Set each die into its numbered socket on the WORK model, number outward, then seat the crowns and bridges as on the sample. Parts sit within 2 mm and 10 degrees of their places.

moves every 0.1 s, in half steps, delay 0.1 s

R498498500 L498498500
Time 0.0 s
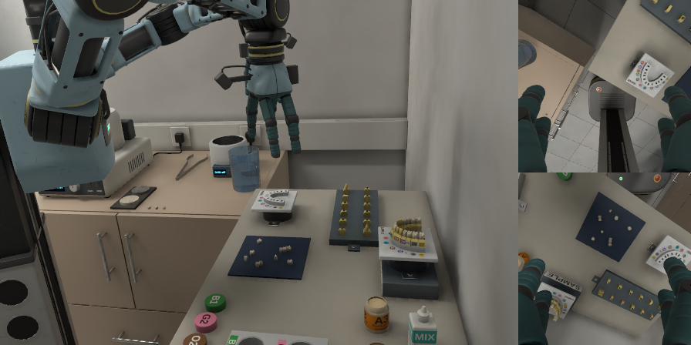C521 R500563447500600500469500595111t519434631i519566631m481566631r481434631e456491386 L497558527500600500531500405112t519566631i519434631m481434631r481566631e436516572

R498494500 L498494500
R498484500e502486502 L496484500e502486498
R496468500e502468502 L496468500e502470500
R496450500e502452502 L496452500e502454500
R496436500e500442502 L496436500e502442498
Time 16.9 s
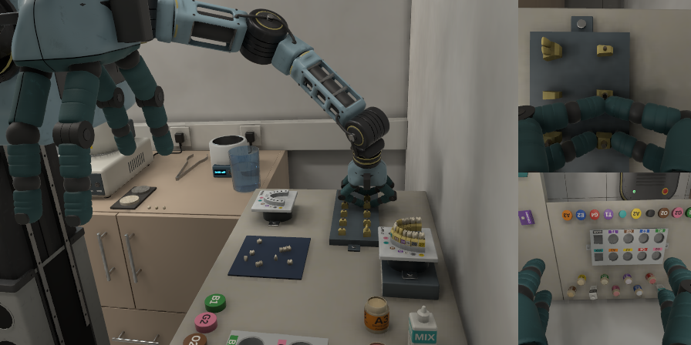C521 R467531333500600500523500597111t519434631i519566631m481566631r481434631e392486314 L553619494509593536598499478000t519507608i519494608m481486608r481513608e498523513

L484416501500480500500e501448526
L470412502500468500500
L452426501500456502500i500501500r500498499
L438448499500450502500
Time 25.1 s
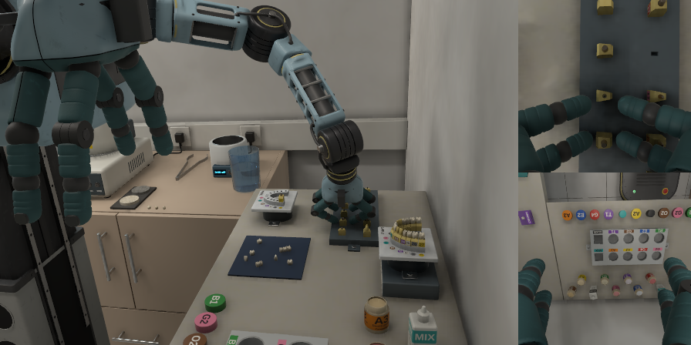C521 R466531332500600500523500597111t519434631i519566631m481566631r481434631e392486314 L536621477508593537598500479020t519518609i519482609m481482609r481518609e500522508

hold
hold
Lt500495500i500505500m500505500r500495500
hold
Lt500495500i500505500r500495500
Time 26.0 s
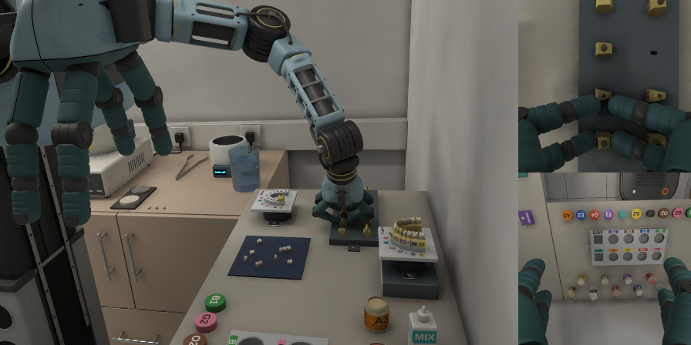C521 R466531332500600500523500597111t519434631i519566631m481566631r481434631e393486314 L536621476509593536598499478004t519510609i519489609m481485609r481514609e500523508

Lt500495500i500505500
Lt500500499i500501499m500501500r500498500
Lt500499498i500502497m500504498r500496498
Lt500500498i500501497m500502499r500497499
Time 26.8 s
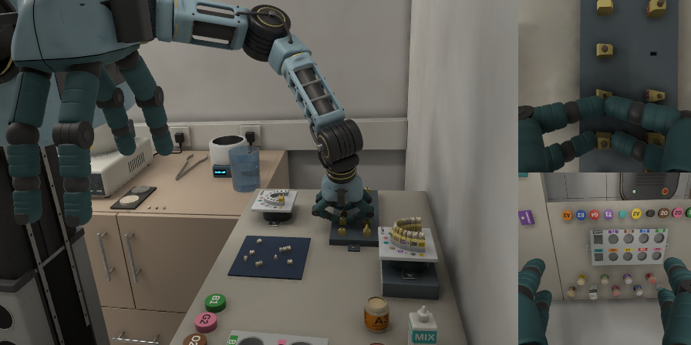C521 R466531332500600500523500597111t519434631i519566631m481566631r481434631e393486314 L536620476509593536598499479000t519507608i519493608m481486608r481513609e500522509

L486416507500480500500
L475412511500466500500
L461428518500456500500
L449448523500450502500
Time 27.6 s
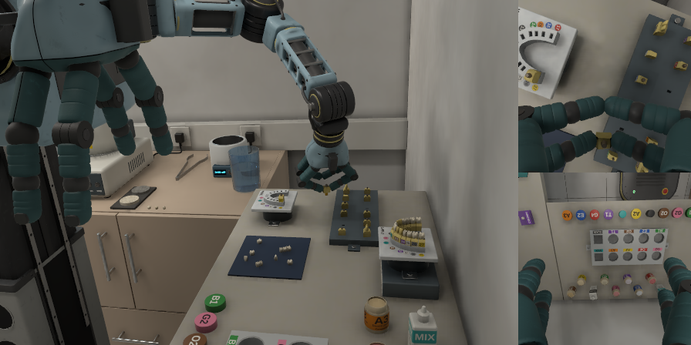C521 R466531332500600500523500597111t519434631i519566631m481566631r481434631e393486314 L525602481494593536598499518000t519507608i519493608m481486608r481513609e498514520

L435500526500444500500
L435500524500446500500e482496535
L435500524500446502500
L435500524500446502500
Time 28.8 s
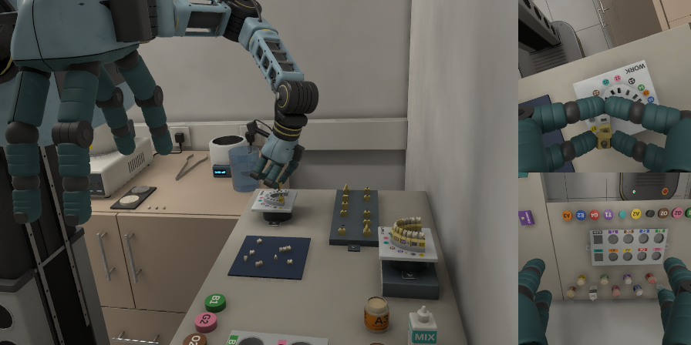C521 R466531333500600500523500597111t519434631i519566631m481566631r481434631e393486314 L496603490469593519549499587000t519507608i519493608m481486608r481513609e485514539

L488530503
L494524502
hold
L498506500
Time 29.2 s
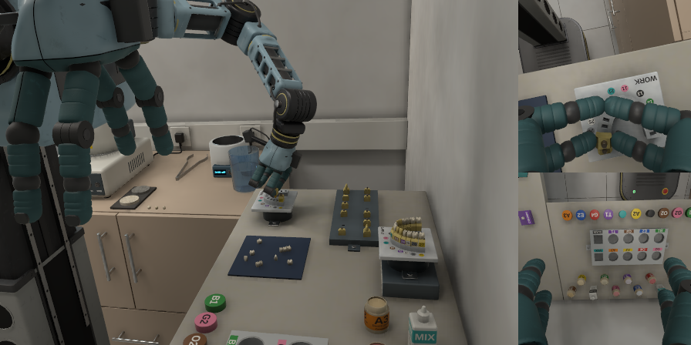C521 R466531333500600500523500597111t519434631i519566631m481566631r481434631e393486314 L494608490466593516541499591000t519507608i519493608m481486608r481513609e484516540

hold
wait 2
L500502500502500498500
L502504500506502496500
L502506500
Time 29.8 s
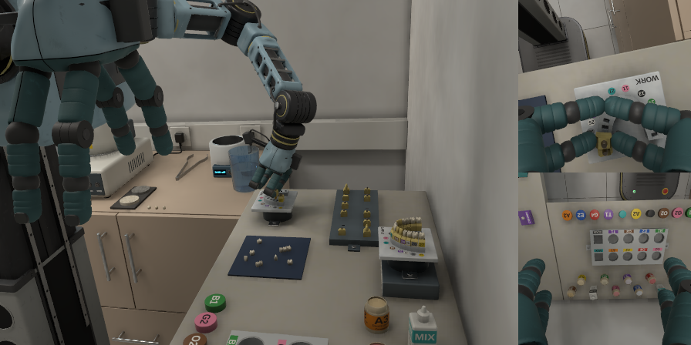C521 R466531333500600500523500597111t519434631i519566631m481566631r481434631e393486314 L494609490467593516541499591000t519507608i519493608m481486608r481513609e485517539

L502506500506502496500
L502510500
L500512500
L498512502
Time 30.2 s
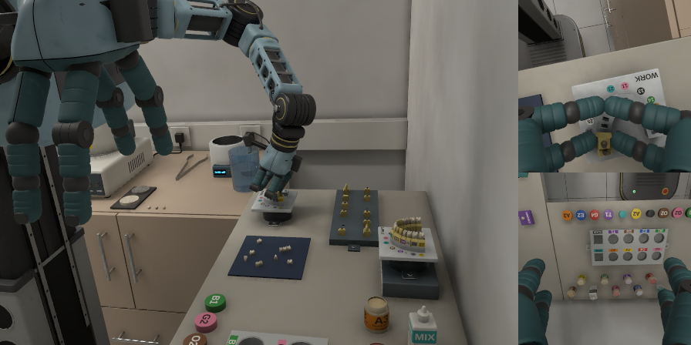C521 R466531333500600500523500597111t519434631i519566631m481566631r481434631e393486314 L495610490469593519542495591000t519507608i519493608m481486608r481513609e486517538

L498510502
hold
hold
hold
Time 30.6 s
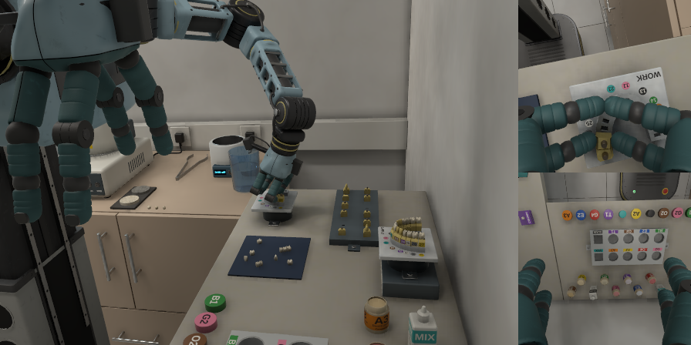C521 R466531333500600500523500597111t519434631i519566631m481566631r481434631e393486314 L495611490469593519542495591000t519507608i519493608m481486608r481513609e486518538

hold
Lt500501500i500499500m500501499r500499499
Lt500505501i500495501m500499500r500501500
Lt500510501i500491501m500497500r500504500
Lt500510501i500490501m500496501r500505501
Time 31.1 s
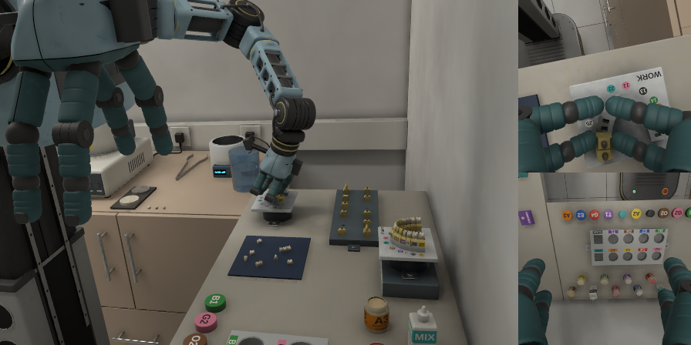C521 R466531333500600500523500597111t519434631i519566631m481566631r481434631e393486314 L495611490469593519542495591006t519511609i519489609m481484608r481515609e486518538

Lt500507500
Lr500502500
hold
hold
L498496500
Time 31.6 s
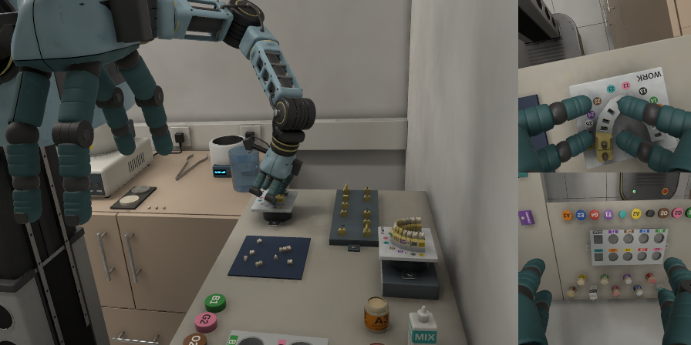C521 R466531333500600500523500597111t519434631i519566631m481566631r481434631e393486314 L495612490469593519542495591020t519518609i519482609m481482609r481518609e486518538

L498492500
L498480502
L500464502500504500500
L504456504500512502500
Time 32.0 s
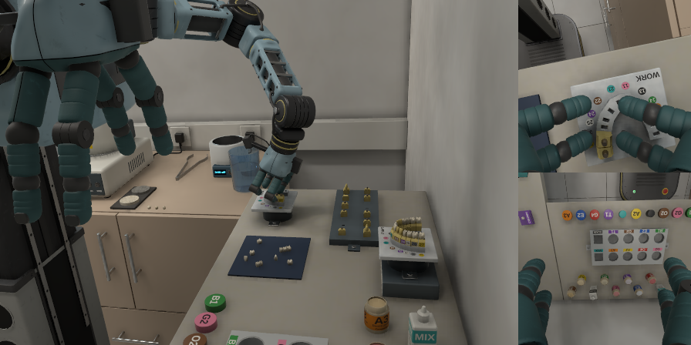C521 R466531333500600500523500597111t519434631i519566631m481566631r481434631e393486314 L495609490469593520543495590021t519518609i519482609m481482609r481518609e485517538

L510454507500524502500
L521464513502534504500e508478496
L535476518502542506500
L547488521502548506500
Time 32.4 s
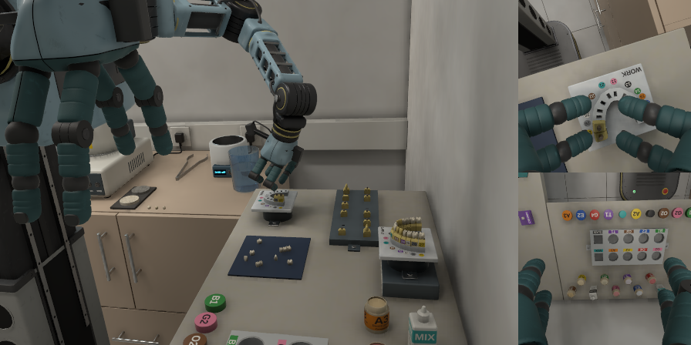C521 R466531333500600500523500597111t519434631i519566631m481566631r481434631e393486314 L497603492471593523554496584021t519518609i519482609m481482609r481518609e485515539

L555494525502550506500
L560498527504550506500
L562498527504550506500
L564498527504550504500
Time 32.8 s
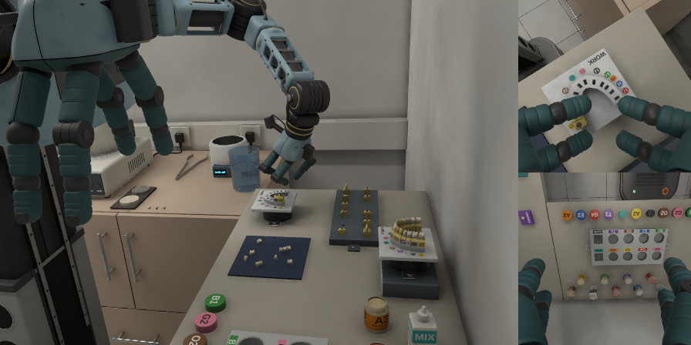C521 R466531333500600500523500597111t519434631i519566631m481566631r481434631e393486314 L507602496475591533576497564021t519518609i519482609m481481609r481518609e489513535

L564498527504550504500
L563498525506550504500
L563498525506550504500
L565496522506550502500
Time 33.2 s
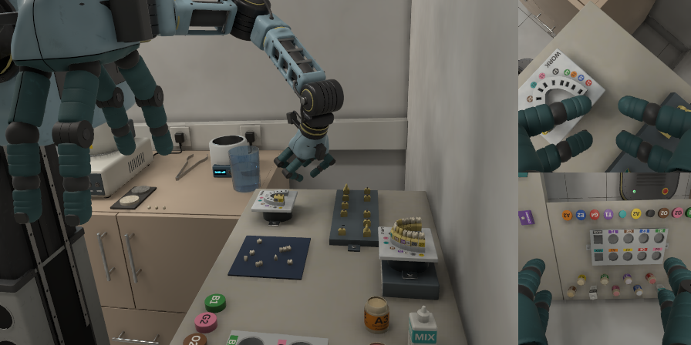C521 R466531333500600500523500597111t519434631i519566631m481566631r481434631e393486314 L517602500482590540590498545021t519518609i519482609m481481609r481518609e491513533

L565496524506550502500
L565498522506552502500
L565500522506550502500
L565508522506550502500
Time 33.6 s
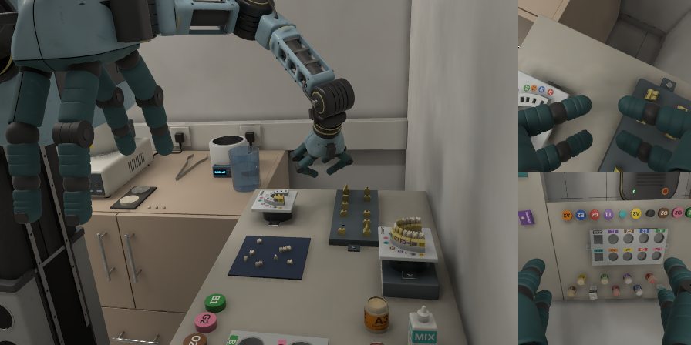C521 R466531333500600500523500597111t519434631i519566631m481566631r481434631e393486314 L529602504494588547599499515021t519518609i519482609m481481609r481518609e493513529

L565524522506550500500e515502475
L561544519506548500500e514512471
L553562515506546500500
L541574512504536500500
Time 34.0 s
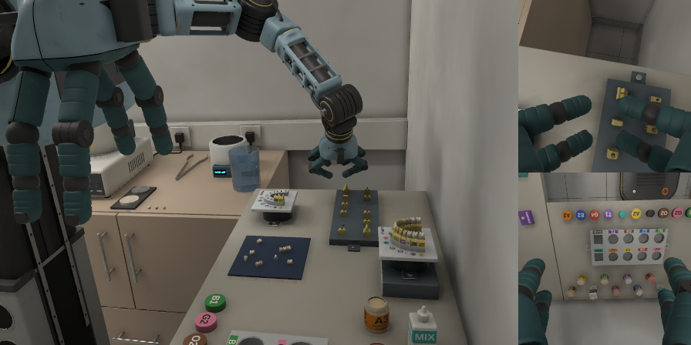C521 R466531333500600500523500597111t519434631i519566631m481566631r481434631e393486314 L538606506504587550600500492021t519518609i519482609m481481609r481518609e495513526

L525576509502524498500
L510566503500514498500e505544476
L502548502e497538490
L498530502e496528496
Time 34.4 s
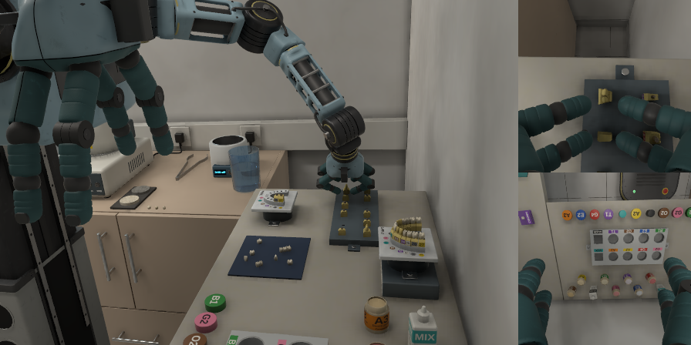C521 R466531333500600500523500597111t519434631i519566631m481566631r481434631e392486314 L543617507511586550598500479021t519518609i519482609m481481609r481518609e496519521

Le496518500
hold
hold
hold
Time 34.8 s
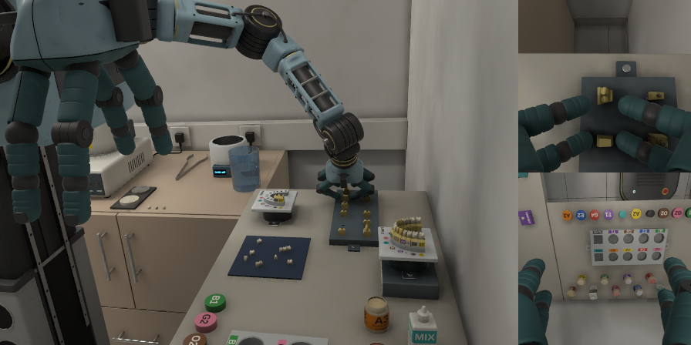C521 R466531333500600500523500597111t519434631i519566631m481566631r481434631e393486314 L543620508512586550598500478021t519518609i519482609m481482609r481518609e496522521

hold
Lt500495500i500505499m500505500r500495500
hold
Lt500495500i500505500
Lt500495500i500505500m500504500r500496500
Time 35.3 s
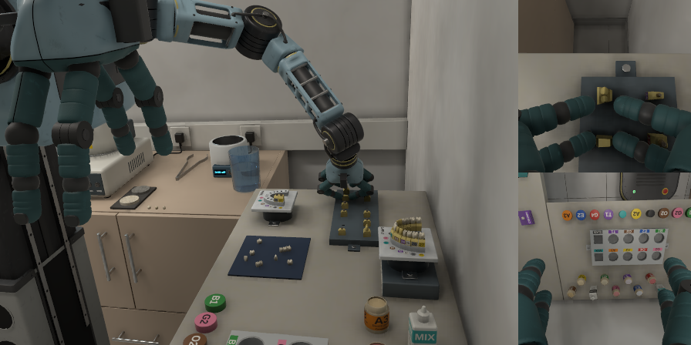C521 R466531332500600500523500597111t519434631i519566631m481566631r481434631e393486314 L543620507512586550598500478013t519514609i519485609m481485609r481515609e496522521

Lt500495500i500505500m500499500r500501500
Lt500495500i500505500r500501500
Lt500495500i500505500m500499500
Lt500495500i500505500
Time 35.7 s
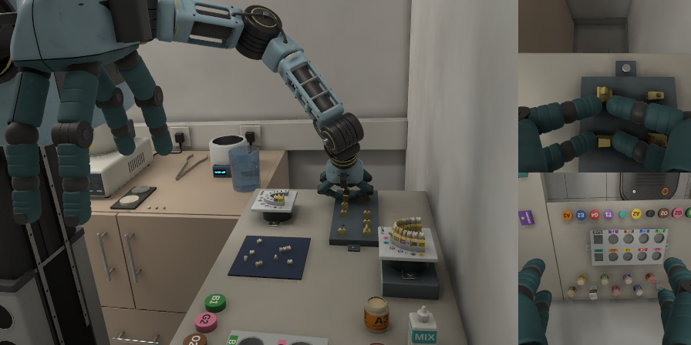C521 R466531332500600500523500597111t519434631i519566631m481566631r481434631e393486314 L543620507512586550598500478000t519508609i519491609m481485608r481514608e496522521

L498500500t500499500i500501500
Lt500500499i500501498m500502499r500497499
L498496500i500501498r500498499
L498490502i500502498m500503499r500497499
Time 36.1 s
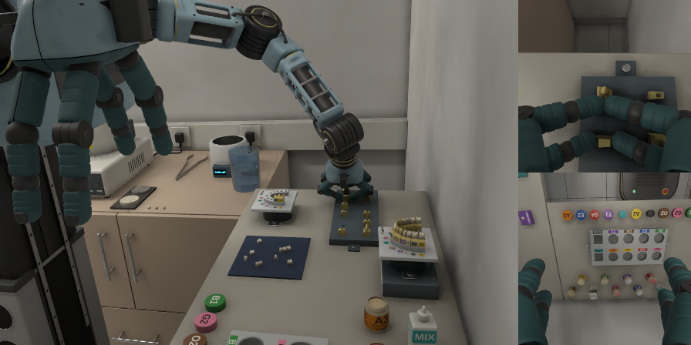C521 R466531333500600500523500597111t519434631i519566631m481566631r481434631e393486314 L543620507511586550598500478000t519507609i519493608m481486608r481514608e496522521

L498470502500498500500t500499498i500503498m500503498r500497498
L496446502500496500500t500498498m500504498r500496498
L490424499500486500500t500499500i500501500m500502500r500498500
L476412497500474500500i500501500r500498500
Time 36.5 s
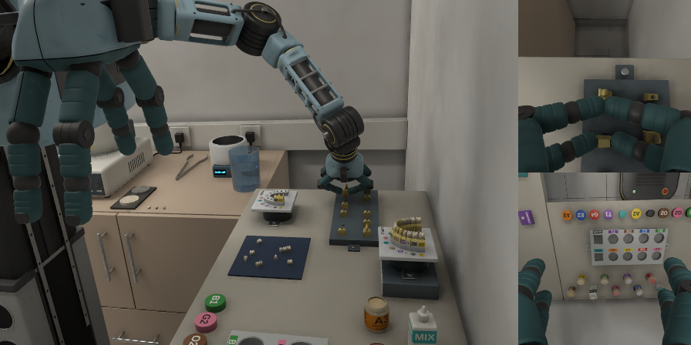C521 R466531333500600500523500597111t519434631i519566631m481566631r481434631e393486314 L543615507511586550598500479000t519506608i519493608m481486608r481513608e495520523

L460418492500460500500
L439436487500452500500i500501499m500502499r500498499
L427458482500448500500
L417478481502446502500
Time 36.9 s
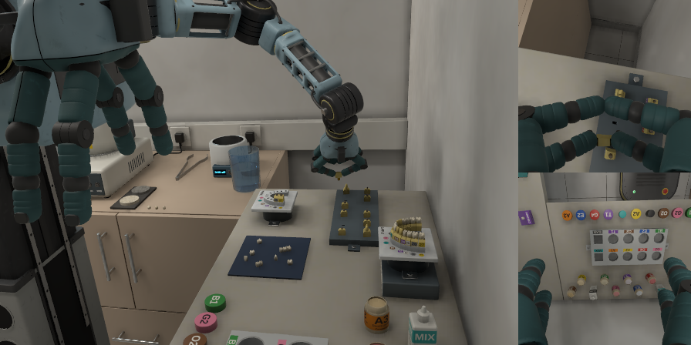C521 R466531333500600500523500597111t519434631i519566631m481566631r481434631e393486314 L536603506501586551600499499000t519506609i519493609m481486609r481514609e494515527

L413490479502446502500
L411496477500444502500
L411500477500444502500e494502508
L410500475500444502500
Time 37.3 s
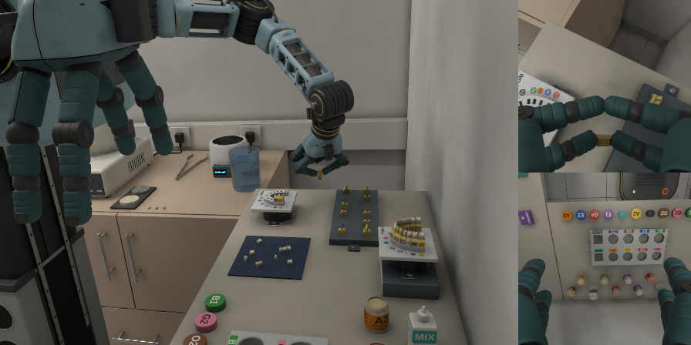C521 R466531333500600500523500597111t519434631i519566631m481566631r481434631e393486314 L521601502485586549595499531000t519506609i519493608m481486609r481514609e492515530

L412500475500444502500
L412500473500444502500
L412500473500444502500
L412500473500444502500
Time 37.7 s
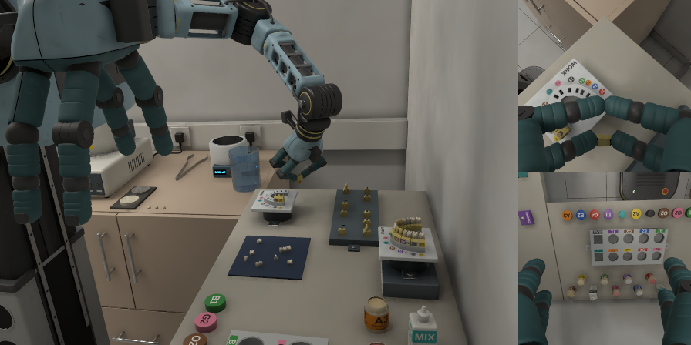C521 R466531333500600500523500597111t519434631i519566631m481566631r481434631e393486314 L507601498471586542582499557000t519506609i519493608m481486609r481514609e490516532

L416504475500446502500
L425508476500446500500
L443518481498454500500
L461528486498466500500
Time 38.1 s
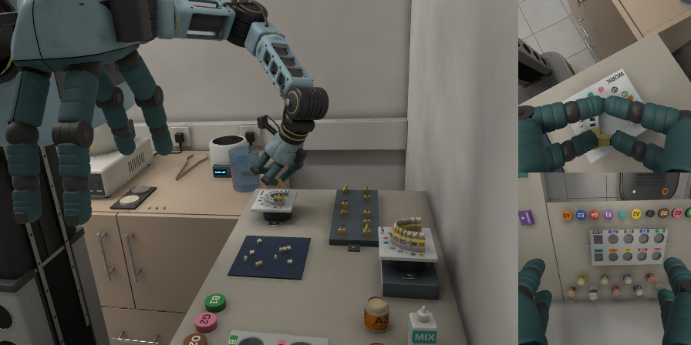C521 R466531333500600500523500597111t519434631i519566631m481566631r481434631e393486314 L495602494461586533563499578000t519506609i519493608m481486609r481514609e488517536

L478530493498478502500
L488528497
L496518500
L498510500
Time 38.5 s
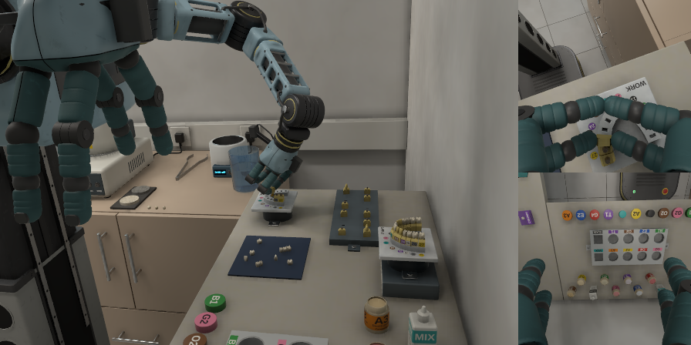C521 R466531333500600500523500597111t519434631i519566631m481566631r481434631e393486314 L493607492457586528555500584000t519506609i519493608m481486609r481514609e487520535

hold
hold
hold
L500502500498500498500
L502504500496500498500
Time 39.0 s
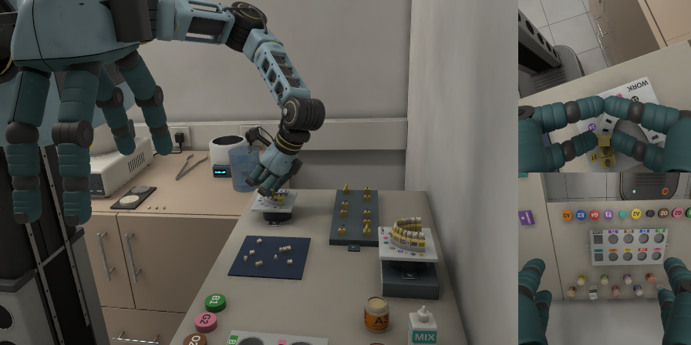C521 R466531333500600500523500597111t519434631i519566631m481566631r481434631e393486314 L493607492457586528555500584000t519506609i519493608m481486609r481514609e487520535

L502506500494500496500
L502508502
L500510502
L498512502
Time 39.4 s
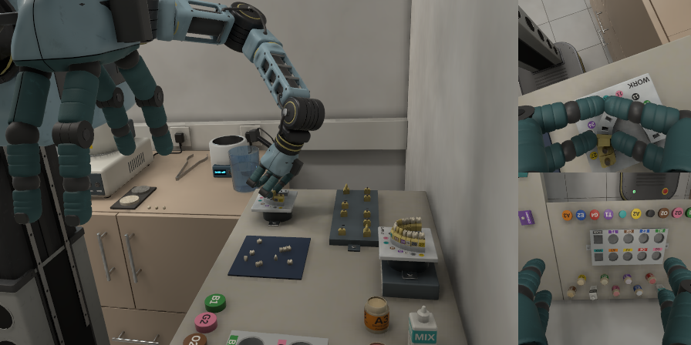C521 R466531333500600500523500597111t519434631i519566631m481566631r481434631e393486314 L493608492458587526555502584000t519506609i519493608m481486609r481514609e487520536

L498512500
L498510500
hold
hold
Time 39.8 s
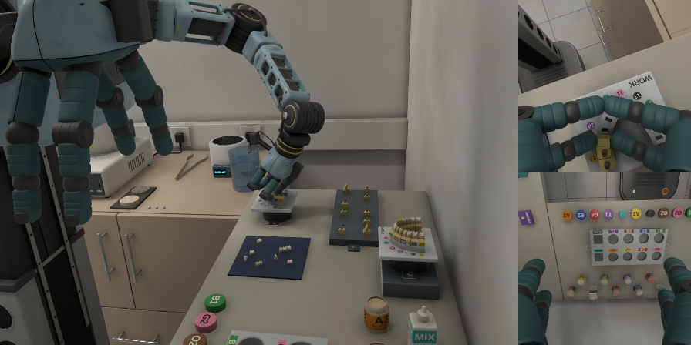C521 R466531333500600500523500597111t519434631i519566631m481566631r481434631e393486314 L493610492458587525555502584000t519506609i519493608m481486609r481514609e487521535

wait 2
Lt500500499i500500499m500501499r500499499
Lt500505500i500496500m500499499r500501499
Lt500510501i500491501m500497500r500504500
Lt500511501i500490501m500496500r500504500
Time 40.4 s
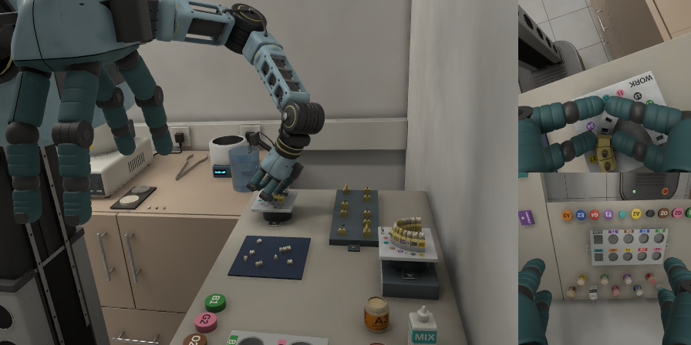C521 R466531333500600500523500597111t519434631i519566631m481566631r481434631e393486314 L493611492458587525555502584002t519509608i519491608m481485609r481514609e487521535

Lr500504500
Lr500502500
Li500498500
hold
L498496502
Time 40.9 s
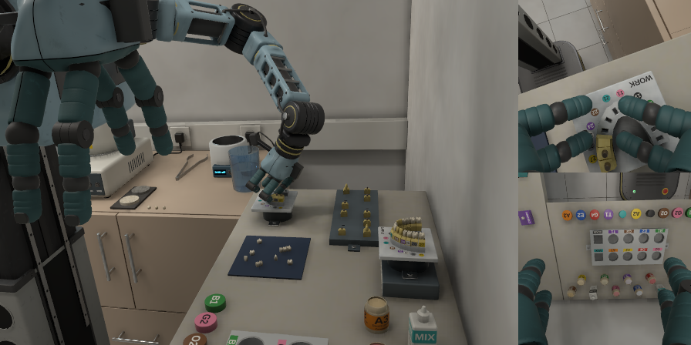C521 R466531333500600500523500597111t519434631i519566631m481566631r481434631e393486314 L493611492458587525555502584020t519518609i519482609m481482609r481518609e487521535

L498492502
L498480502500502500500
L500464502500504500500
L506456506500512500500
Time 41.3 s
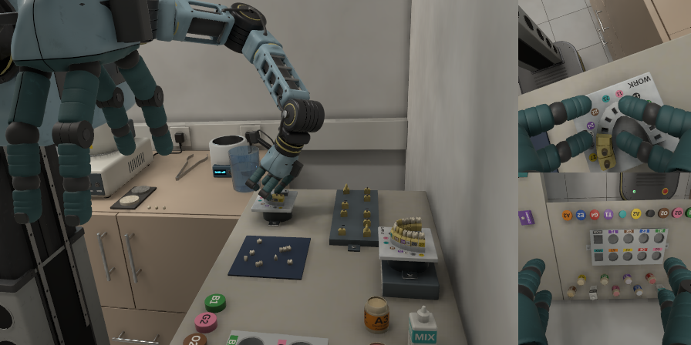C521 R466531333500600500523500597111t519434631i519566631m481566631r481434631e393486314 L493608492459587526555502583021t519519609i519482609m481482609r481518609e487520536

L519456509500524500500
L539466518502536502500
L564478527502544502500e519482481
L586490533502550500500
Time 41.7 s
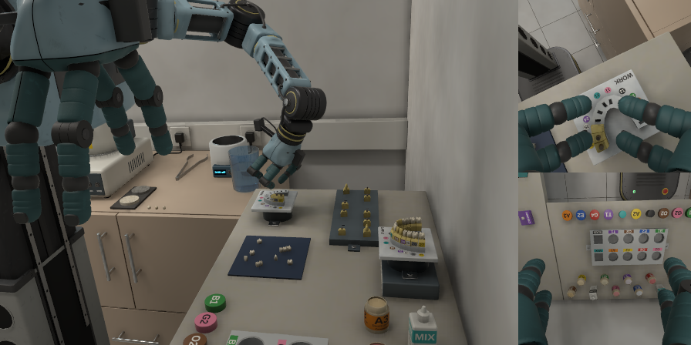C521 R466531333500600500523500597111t519434631i519566631m481566631r481434631e393486314 L499602495463587532568502573021t519519609i519482609m481482609r481518609e488517536

L600496538502552500500
L605498542502552500500
L609496544502552500500
L611496544502552498500
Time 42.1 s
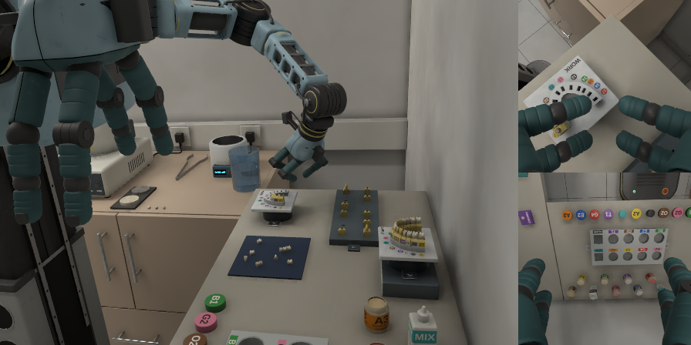C521 R466531332500600500523500597111t519434631i519566631m481566631r481434631e393486314 L513602500471587541584502555021t519519609i519482609m481482609r481518609e490516533

L611498542504552498500
L612500542504552496500
L612500540504552498500
L612508540502552498500
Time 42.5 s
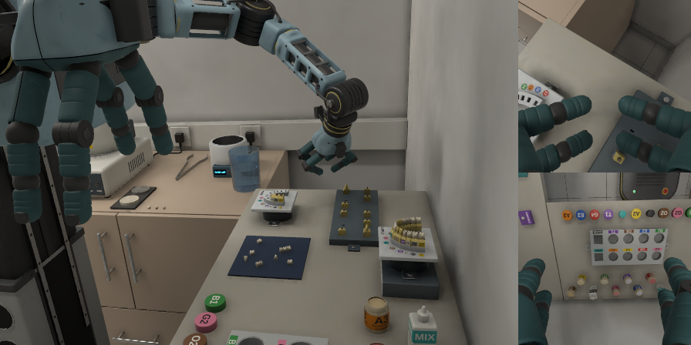C521 R466531333500600500523500597111t519434631i519566631m481566631r481434631e393486314 L533602507485586549596501527021t519519609i519482609m481482609r481518609e494516527

L612522540502552498500
L606544536502550496500
L594564533502548496500
L571576524502540496500
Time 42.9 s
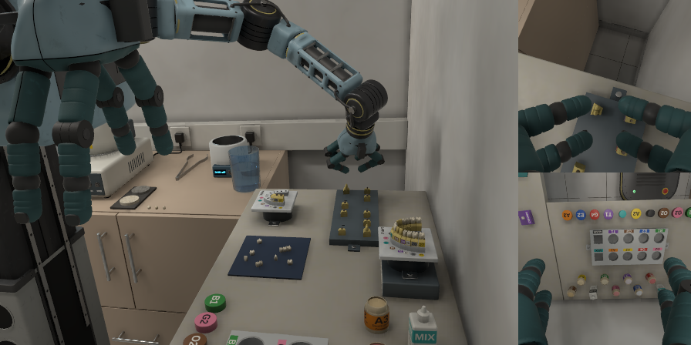C521 R466531333500600500523500597111t519434631i519566631m481566631r481434631e392486314 L550607513499586551600501501021t519519609i519482609m481482609r481518609e497519520

L545578516
L523566509500516496500
L508548506
L500530502
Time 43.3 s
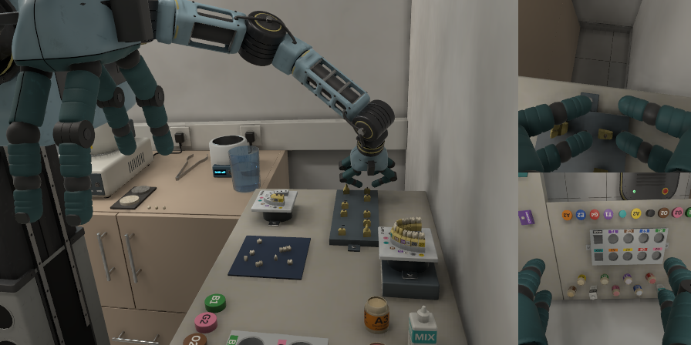C521 R467531333500600500523500597111t519434631i519566631m481566631r481434631e392486314 L557618515505586552599500489021t519519609i519482609m481482609r481518609e497526514

L498516500
hold
hold
hold
Lt500495500i500505500m500505501r500495501
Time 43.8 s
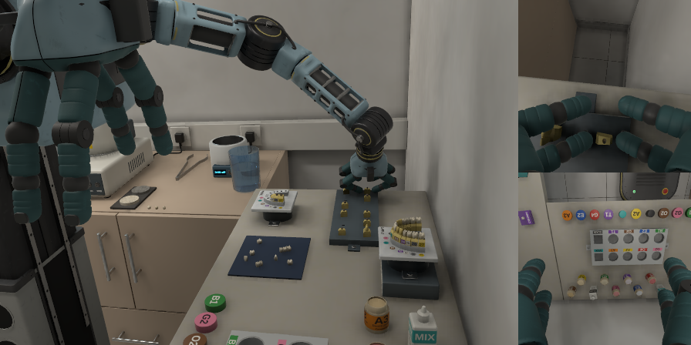C521 R466531333500600500523500597111t519434631i519566631m481566631r481434631e393486314 L557620515506586551599500488021t519519609i519482609m481482609r481518609e497528514

hold
Lt500495500i500505500
Lt500495500i500505500m500505500r500495500
Lt500495500i500505500m500500499r500500499
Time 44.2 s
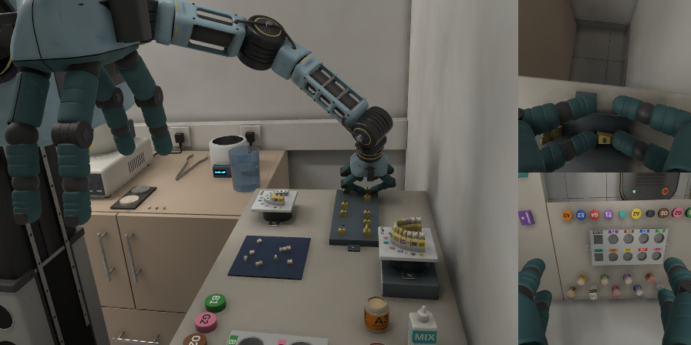C521 R466531332500600500523500597111t519434631i519566631m481566631r481434631e393486314 L557620515507586551599499488010t519513609i519487609m481486609r481514609e497527514

Lt500495500i500505500m500499500
Lt500495500i500505500r500501500
Lt500495500i500505500
Lt500500499i500501499m500501499r500499499
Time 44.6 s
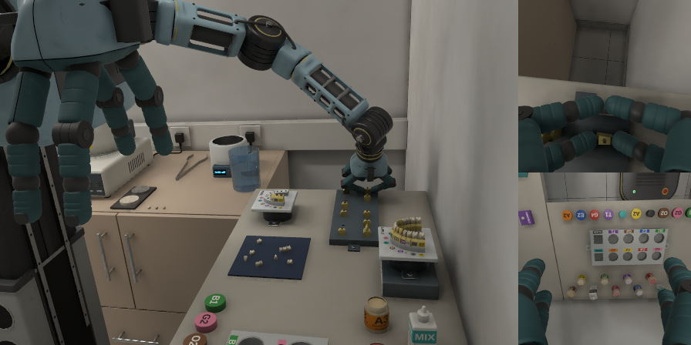C521 R466531333500600500523500597111t519434631i519566631m481566631r481434631e393486314 L557620515506586551599500488000t519507609i519492609m481486609r481515609e497527514

Lt500499498i500502497m500504498r500496498
Lt500500498i500501498m500503499r500497499
L498492502t500498499i500503498m500504499r500496499
L498482502t500499499i500501499m500503499r500497499
L496458502500496500500t500499500
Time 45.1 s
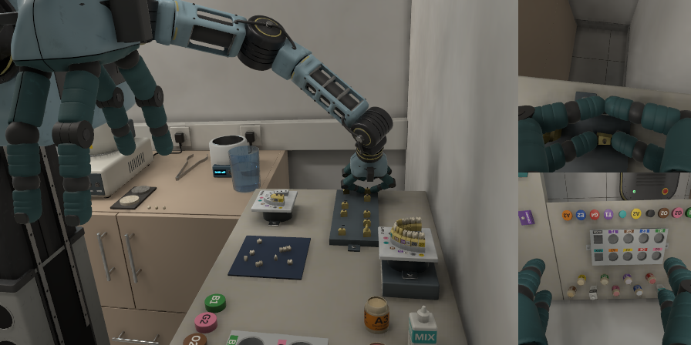C521 R466531333500600500523500597111t519434631i519566631m481566631r481434631e393486314 L557620515506586551599500488000t519506608i519493608m481486609r481514609e497527514

L492434500500492500500
L476418495500480500500e502448530
L455412488500466500500
L425426480500456500500
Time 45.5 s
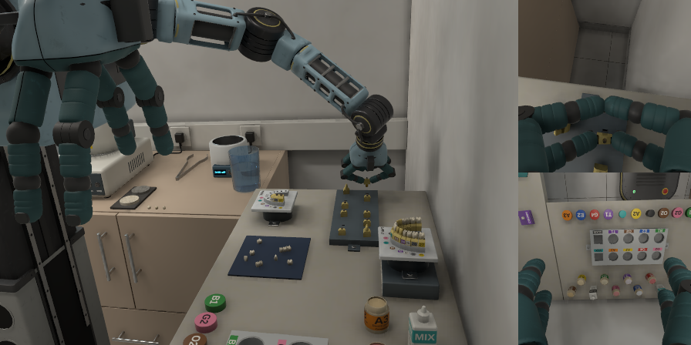C521 R466531333500600500523500597111t519434631i519566631m481566631r481434631e392486314 L555610514504586551600499494000t519506609i519493608m481486609r481514609e497520519

L398446474500450502500
L380468467500446502500
L372484463500446502500
L368494461500444502500
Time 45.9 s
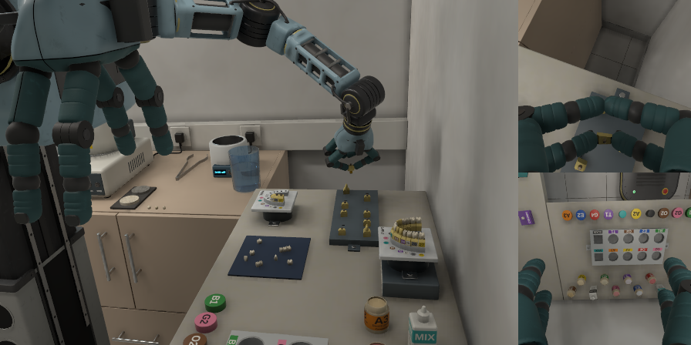C521 R466531333500600500523500597111t519434631i519566631m481566631r481434631e393486314 L542602511493586550599499516000t519506609i519493608m481486609r481514609e495516525

L366498459500444502500
L366500459500444502500
L365500457500444502500
L367500457500444502500e481504525
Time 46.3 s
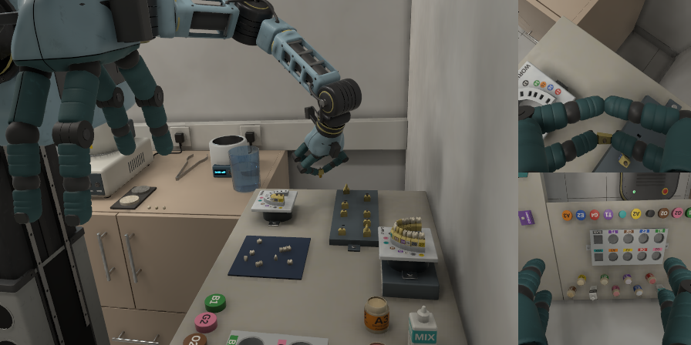C521 R466531333500600500523500597111t519434631i519566631m481566631r481434631e393486314 L522601504479586546590498544000t519506609i519493608m481486609r481514609e492516531

L369500457500446504500
L380506461500446504500
L396512466500448504500
L426524474500458502500
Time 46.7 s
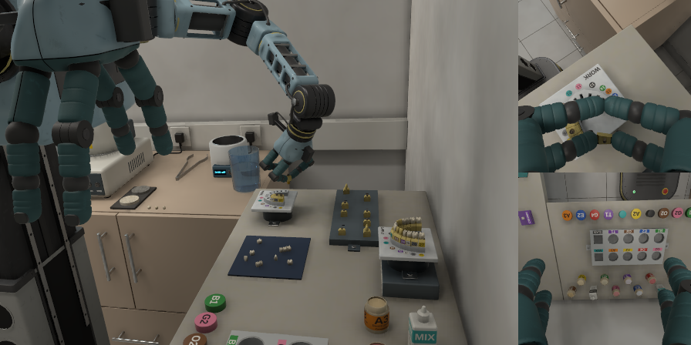C521 R466531333500600500523500597111t519434631i519566631m481566631r481434631e393486314 L502601497466586538573498568000t519506609i519493608m481486609r481514609e488516535

L455532484500472502500
L478530493498484502500
L490524499
hold
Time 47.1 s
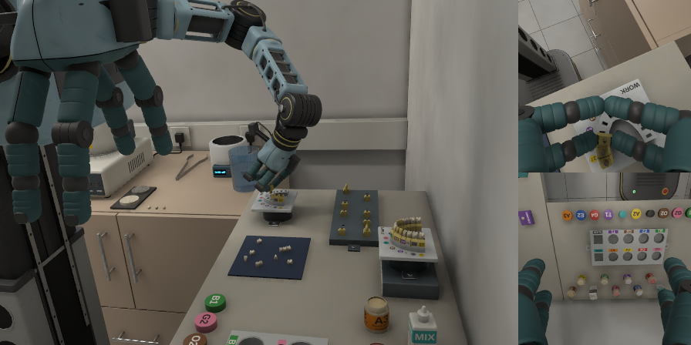C521 R466531333500600500523500597111t519434631i519566631m481566631r481434631e393486314 L492606494459586532560499580000t519506609i519493608m481486609r481514609e487519536

hold
hold
hold
L500502500502504498500
